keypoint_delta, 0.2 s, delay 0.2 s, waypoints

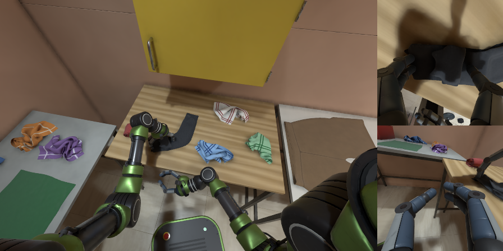R -129 795 246, -92 21 34, 29 -26 92, 14, tips 0 -16 145, 12 15 147, -12 15 147. L -149 793 445, -4 100 -1, 95 5 31, 102, tips 0 62 145, 12 -57 147, -12 -56 147. Base. Head -9 54. Camera 1595, 0 81 58, 100 0 0

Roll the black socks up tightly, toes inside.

R500500500t500499501i500500500m500500500 L495501498512501505486499496t500507500i500492500m500492500 B500500500 E500500
